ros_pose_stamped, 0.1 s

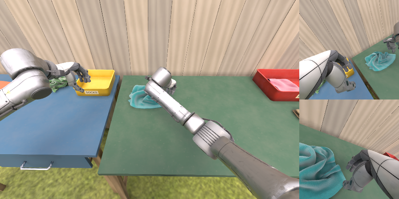R 795 -103 75, 3 -1 -100, 84 -55 4, 36, tips 14 24 134, 25 76 135, 7 77 135, -11 77 132. L 632 289 272, 18 -22 -96, -97 10 -20, 40, tips 14 -23 134, 25 -79 135, 7 -79 135, -12 -80 131. Base. Head 0 43. Camera 139 2 646, 73 0 -68, 0 -100 0
right_pose: {position: {x: 0.7953, y: -0.1027, z: 0.0753}, orientation: {x: 0.879, y: 0.477, z: 0.012, w: 0.014}}
right_gripper: {position: 0.0359}
right_thumb: {thumb_x: 0.0143, thumb_y: 0.0244, thumb_z: 0.1338}
right_index: {index_x: 0.0251, index_y: 0.0763, index_z: 0.1352}
right_middle: {middle_x: 0.0068, middle_y: 0.0767, middle_z: 0.1354}
right_ring: {ring_x: -0.0111, ring_y: 0.0766, ring_z: 0.1318}
left_pose: {position: {x: 0.6318, y: 0.2893, z: 0.2723}, orientation: {x: 0.656, y: -0.741, z: 0.141, w: 0.006}}
left_gripper: {position: 0.0399}
left_thumb: {thumb_x: 0.0140, thumb_y: -0.0229, thumb_z: 0.1342}
left_index: {index_x: 0.0250, index_y: -0.0790, index_z: 0.1351}
left_middle: {middle_x: 0.0069, middle_y: -0.0790, middle_z: 0.1353}
left_ring: {ring_x: -0.0117, ring_y: -0.0797, ring_z: 0.1308}
base: {forward: 0.0000, left: 0.0000, turn_left: 0.000}
head: {pan: 0.001, tilt: 0.750}

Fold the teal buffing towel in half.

right_pose: {position: {x: 0.7955, y: -0.0998, z: 0.0722}, orientation: {x: 0.914, y: 0.406, z: 0.010, w: 0.015}}
right_gripper: {position: 0.0360}
right_thumb: {thumb_x: 0.0141, thumb_y: 0.0242, thumb_z: 0.1340}
right_index: {index_x: 0.0251, index_y: 0.0763, index_z: 0.1351}
right_ring: {ring_x: -0.0111, ring_y: 0.0762, ring_z: 0.1312}
left_pose: {position: {x: 0.6319, y: 0.2894, z: 0.2722}, orientation: {x: 0.656, y: -0.741, z: 0.140, w: 0.006}}
left_gripper: {position: 0.0401}
left_thumb: {thumb_x: 0.0137, thumb_y: -0.0231, thumb_z: 0.1342}
left_index: {index_x: 0.0248, index_y: -0.0792, index_z: 0.1350}
head: {pan: 0.003, tilt: 0.750}
